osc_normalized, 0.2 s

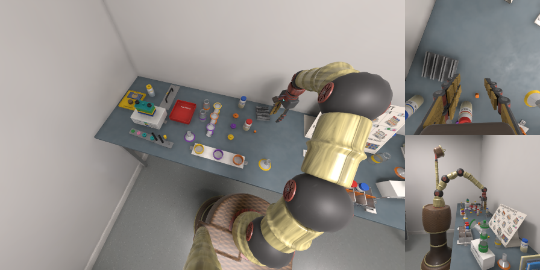R 687 -56 141, 0 -1 -100, -85 -52 0, 52. Base. Camera 41 211 895, 45 14 -88, 30 -95 0

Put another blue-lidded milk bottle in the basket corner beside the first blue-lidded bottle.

[0.146, 0.260, 0.001, 0.000, 0.000, 0.000, 0.21, 0.000, 0.000, 0.000]
